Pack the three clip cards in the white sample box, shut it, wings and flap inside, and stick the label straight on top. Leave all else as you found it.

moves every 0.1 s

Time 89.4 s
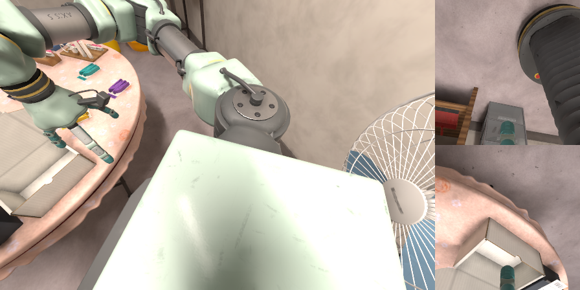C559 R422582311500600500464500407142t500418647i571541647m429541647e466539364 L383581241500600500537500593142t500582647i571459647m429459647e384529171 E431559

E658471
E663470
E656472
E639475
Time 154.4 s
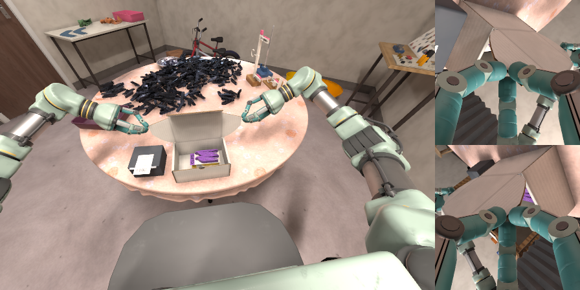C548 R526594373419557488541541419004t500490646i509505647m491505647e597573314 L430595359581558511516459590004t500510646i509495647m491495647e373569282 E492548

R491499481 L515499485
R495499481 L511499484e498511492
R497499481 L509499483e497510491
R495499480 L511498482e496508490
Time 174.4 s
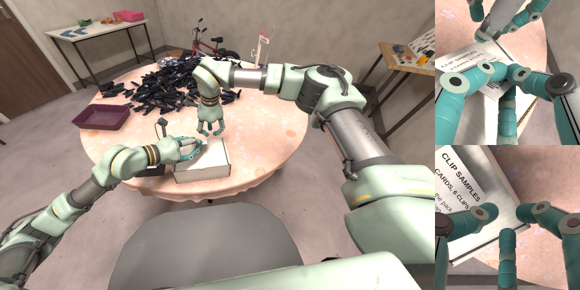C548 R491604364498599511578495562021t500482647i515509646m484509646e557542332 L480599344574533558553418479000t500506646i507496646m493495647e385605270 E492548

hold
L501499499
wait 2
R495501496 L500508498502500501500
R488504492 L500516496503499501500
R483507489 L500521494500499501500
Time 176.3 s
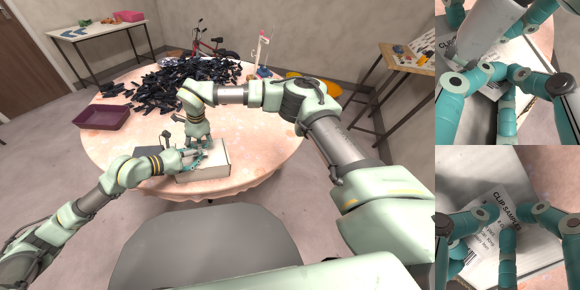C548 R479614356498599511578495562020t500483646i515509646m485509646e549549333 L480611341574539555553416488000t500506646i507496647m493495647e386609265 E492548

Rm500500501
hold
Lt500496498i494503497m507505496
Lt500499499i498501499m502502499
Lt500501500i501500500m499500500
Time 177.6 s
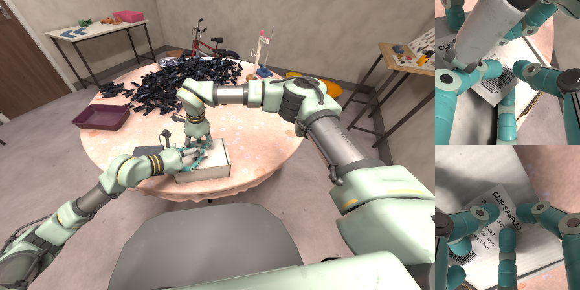C548 R479614356498599510578495562020t500482646i515509646m485509646e548549333 L480611341574539555553416488013t500515646i513493647m488492646e386609266 E492548

L502500492
Rt500498502m498500502 L503499486m496500500
L503499481
L504499479m494503501
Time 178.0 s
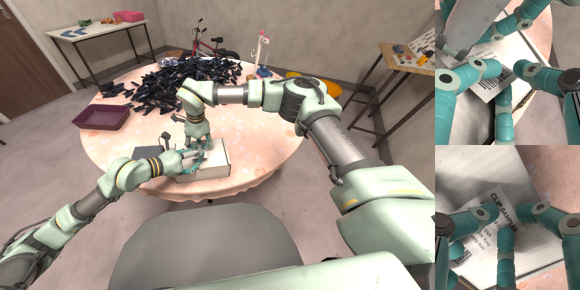C548 R479614356498599510578495562020t500482647i515509646m484507647e548549332 L481610338574539555553416488014t500515646i513493647m490489645e385609264 E492548

Rm499502501 L504500478m493503501
Rm500504501 L504500479m492503502
L502500486m494503501
Rt500497501m500505501 Lm501501500
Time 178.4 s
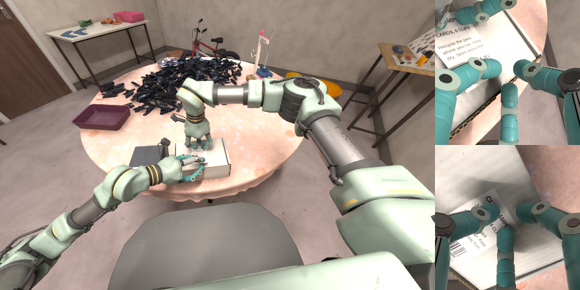C548 R479614356498599510578495562019t500483647i515509646m484507647e548549333 L482611332574539555553416488016t500515646i513493647m483493647e385611261 E492548

Lm504500500
Rm500505501
Rt500497501
R502504501m499505501 L498498499
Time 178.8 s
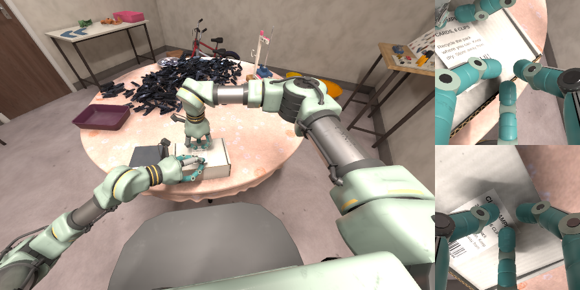C548 R479614356498599510578495562019t500482647i515509646m485508647e548549333 L482611332574539555553416488014t500515646i513493647m487492647e385611260 E492548

R500504503m499505501 L485496497500503500500
R498503504t500497501 L468494495500506500500
R498503499 L453491495500508500500
R500503491 L446488496500508500500
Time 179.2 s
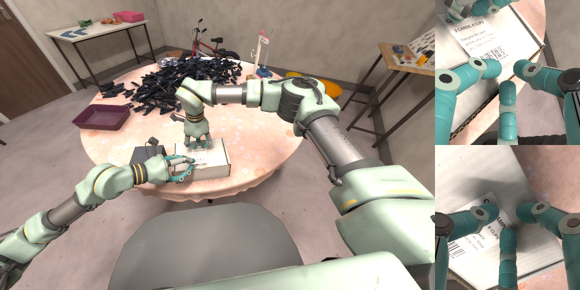C548 R479614357498599510578495562021t500482647i515509646m484511647e547549333 L470609330577539550552416485014t500515646i513493647m487493647e376603257 E492548

R503504482 L442486498500507500500
R505504476 L441484499500506500500
R506504472t500497501 L440483499499506500500
R507503470e507509500 L441483499500506500500e486476486
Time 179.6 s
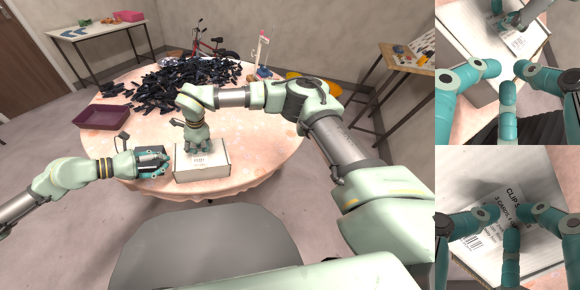C548 R480614349498599511578495562019t500483646i515509646m487513646e550549333 L450604330580540544552416482014t500515646i513493647m487492647e362587248 E492548

R507504470m496499501 L440483499500507500500e486477481
R506504471t500495502 L444484498500506499500
R505503475m495498502 L460487498500504499500
R505502478m495498502
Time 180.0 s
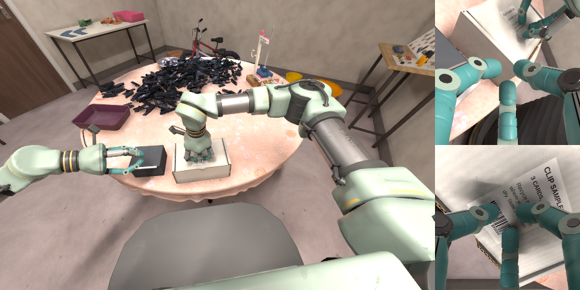C548 R481615340498599511578495562020t500482646i515509646m486511646e552550333 L432600330583539539550416479014t500515646i513493647m487493647e358579241 E492548

R505497484m495497501
R504493490m495497501
R502492496t500498501m496498501
R501494498t500502500m501500500
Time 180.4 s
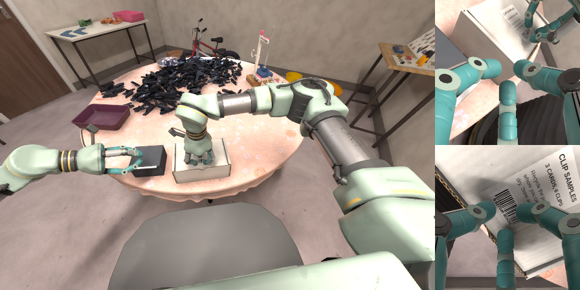C548 R482613337498599511578495562024t500479648i515509646m481508647e553549332 L432600330584539538549416479014t500515646i513493647m487493647e357579241 E492548

Rt500503499m503501499
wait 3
L501498499
hold
R501499500 L501497499
hold
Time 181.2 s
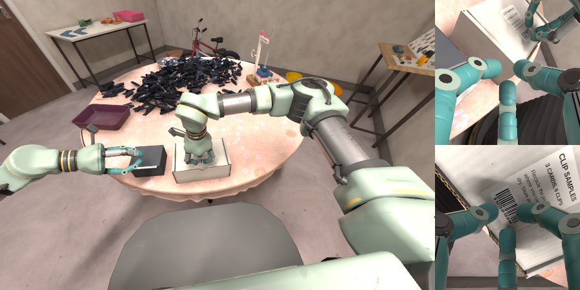C548 R482613337498599511578495562021t500481647i515509646m484509646e553549332 L432599330584539538549416479014t500515646i513493647m487493647e358579241 E492548

hold
hold
R506484502t500496500i504502500m496502500 Lt500504500i503498500m496498500
R512470505t500488500i512506500m489506500 Lt500513500i511494500m489494500
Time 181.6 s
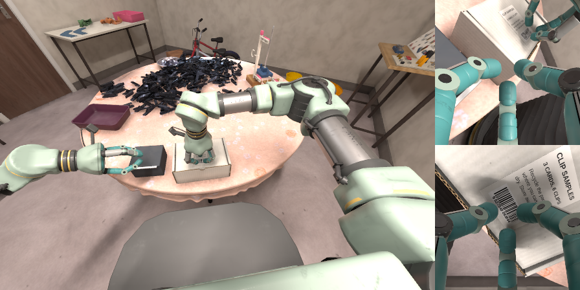C548 R483611338498599511578495562024t500480647i517510646m483510646e553548332 L432599330584539538549416479017t500517646i515492647m485492647e358578241 E492548

R522460509t500480500i518510500m482510500 Lt500520500i518490500m482490500
R532462509t500480500i519511500m482511500 Lt500524500i521488500m479488500
R543467510i513508500
R550471510e547483491 Lt500509500
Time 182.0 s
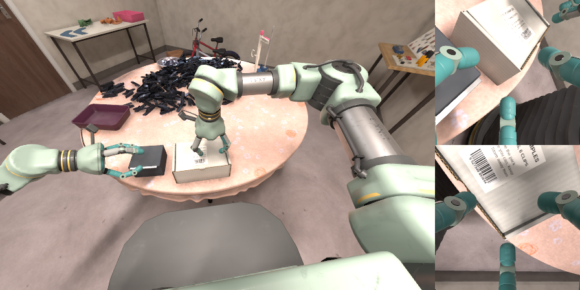C548 R494598341498599511578495562067t500458647i536521646m465521647e563539331 L432599330584539538549416479065t500542647i535480647m465480647e358578241 E492548

R554474511e550486488
R555475511e549489486
R556475511
R552476510
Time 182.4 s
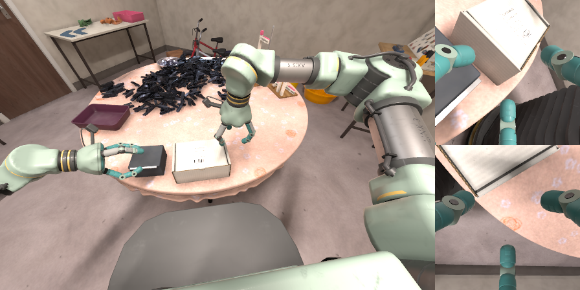C548 R512590345498599511578495562070t500457647i537521646m463522647e581534326 L431599330584539538549416479069t500543647i537479647m463479647e357579241 E492548

R537483506
hold
hold
R501499500
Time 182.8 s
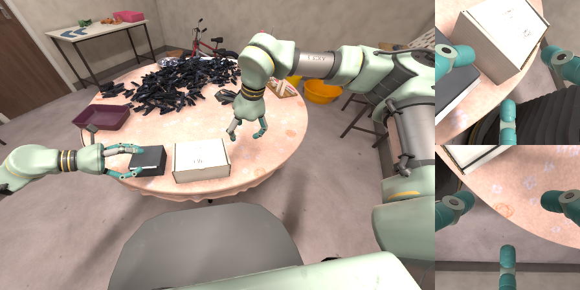C548 R519587346498599511578495562070t500457647i537522646m463522647e588532322 L431599330583539538550416479069t500543647i537479647m463479647e357579241 E492548

hold
hold
hold
hold
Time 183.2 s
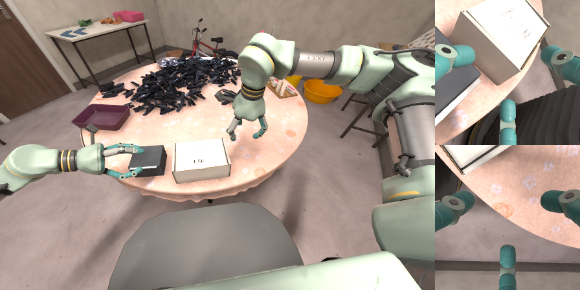C548 R519587346498599511578495562070t500457647i537522646m463522647e588532322 L431599330584539538550416479069t500543647i537479647m463479647e357579241 E492548

hold
hold
hold
hold
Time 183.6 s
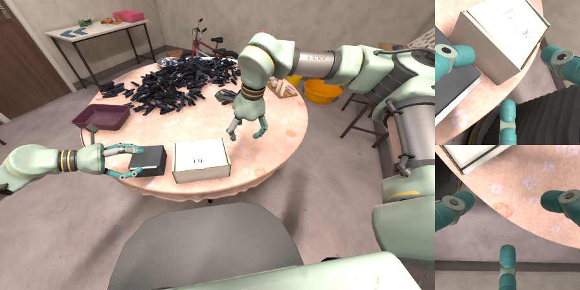C548 R519587346498599511578495562070t500457647i537522646m463522647e588532322 L431599330584539538550416479069t500543647i537479647m463479647e357579241 E492548

done
